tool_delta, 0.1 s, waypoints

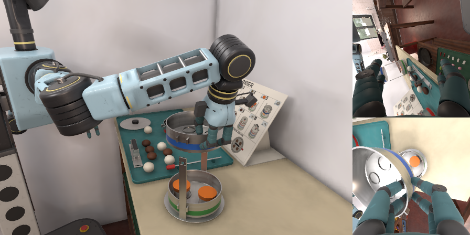R 76 279 523, -11 95 30, 32 32 -89, 0, tips 18 -6 130, 19 6 130, -19 6 131, -19 -6 131. L -373 416 944, 38 42 -82, -1 89 45, 112, tips 19 66 131, 19 -66 131, -19 -66 131, -19 66 131. Base. Camera 523, 0 38 93, 100 1 0

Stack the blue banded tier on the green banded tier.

R501506521500500500500t500527482i500463470m500462469r500539465 L500500500500500500500m500500500
